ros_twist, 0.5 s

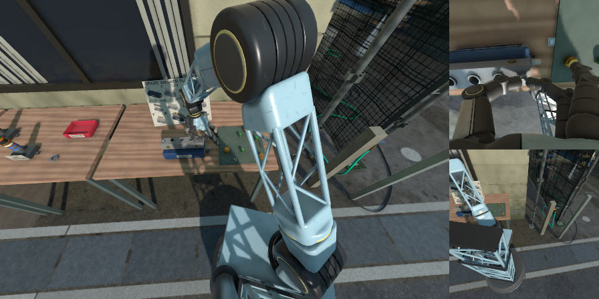R 511 483 959, -1 0 -100, 16 -99 0, 6, tips 0 -16 158, 30 97 175, 0 13 161, -30 104 172. Base. Camera 11 220 1626, 56 13 -82, 23 -97 0

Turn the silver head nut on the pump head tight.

twist: {linear: {x: 0.000, y: 0.001, z: -0.001}, angular: {x: 0.01, y: 0.01, z: 0.14}}
gripper: {position: 0.007}
thumb: {thumb_x: 0.000, thumb_y: -0.011, thumb_z: 0.004}
index: {index_x: 0.000, index_y: 0.002, index_z: 0.000}
middle: {middle_x: 0.000, middle_y: 0.019, middle_z: 0.011}
ring: {ring_x: 0.000, ring_y: 0.000, ring_z: 0.002}
cmd_vel: {linear: {x: 0.000, y: 0.000}, angular: {z: 0.000}}
